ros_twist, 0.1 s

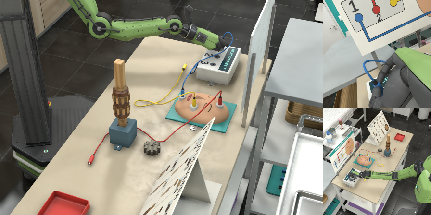R 719 -340 87, 75 35 -55, 45 -89 5, 2, tips 18 35 106, 19 58 108, 7 45 63, -10 43 56. Base. Camera 184 -1967 1155, 13 76 -64, 99 -17 0

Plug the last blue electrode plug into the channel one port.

twist: {linear: {x: 0.002, y: -0.001, z: -0.012}, angular: {x: 0.00, y: 0.00, z: 0.00}}
gripper: {position: 0.000}
thumb: {thumb_x: 0.000, thumb_y: 0.000, thumb_z: 0.000}
index: {index_x: 0.000, index_y: 0.000, index_z: 0.000}
middle: {middle_x: 0.000, middle_y: 0.000, middle_z: 0.000}
ring: {ring_x: 0.000, ring_y: 0.000, ring_z: 0.000}
cmd_vel: {linear: {x: 0.000, y: 0.000}, angular: {z: 0.00}}
